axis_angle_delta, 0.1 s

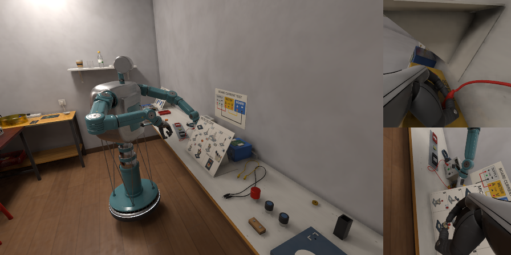R 475 -230 204, 33 -10 -94, 29 96 0, 8, tips 17 30 107, 18 63 108, 6 44 74. L 669 161 36, 28 20 -94, -59 81 0, 0, tips 20 -34 106, 19 -54 108, 7 -44 63. Base. Camera 848 -1283 698, -19 91 -36, 98 19 -4

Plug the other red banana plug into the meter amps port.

right position: 0.1 0.1 0.0; rotation: -0.65 0.76 -0.02 0.1; gripper: 0.8; thumb: 0.0 0.0 -0.1; index: 0.0 0.0 0.0; middle: 0.0 0.0 -0.1
left position: 0.6 0.7 0.0; rotation: 0.27 -0.68 0.68 0.6; gripper: 0.0; thumb: 0.0 -1.7 -0.9; index: 0.3 1.7 -1.3; middle: 0.0 0.0 0.1
base: 0.0 0.0 0.0
